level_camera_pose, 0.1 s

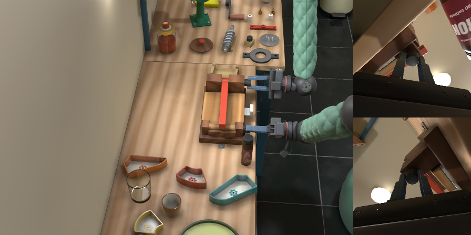R 235 1328 1472, -99 0 11, -5 87 -50, 26. L 211 1364 1260, -99 0 11, -7 -79 -61, 26. Base. Camera 1420, -3 72 70, 100 4 0
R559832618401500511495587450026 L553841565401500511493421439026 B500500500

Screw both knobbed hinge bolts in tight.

R559832618401501511492557418016 L552841565401501511497402480016
